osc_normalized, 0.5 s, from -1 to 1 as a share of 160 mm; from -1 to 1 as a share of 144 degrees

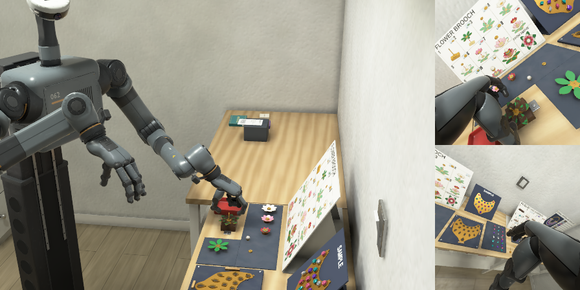R 540 -239 356, 0 0 -100, 100 0 0, 96, tips 17 -13 122, 29 106 123, 6 107 125, -18 107 121. L 548 252 50, -1 0 -100, -91 -42 1, 35, tips 17 -11 112, 27 -81 114, 6 -43 74, -13 -41 67. Base. Camera 1413 -1120 967, -51 77 -38, 84 55 -2

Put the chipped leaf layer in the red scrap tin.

[0.000, 0.000, 0.000, 0.000, 0.000, 0.000, -1.00, 0.000, 0.000, 0.000, 0.000, 0.000, 0.000, 0.000, 0.000, 0.000, 0.000, 0.000, 0.000, -0.001, 0.006, -0.163, 0.000, 0.000, 0.000, 0.27, 0.000, 0.000, 0.000, 0.000, 0.000, 0.000, 0.000, 0.000, 0.000, 0.000, 0.000, 0.000, 0.000, 0.000, 0.000]
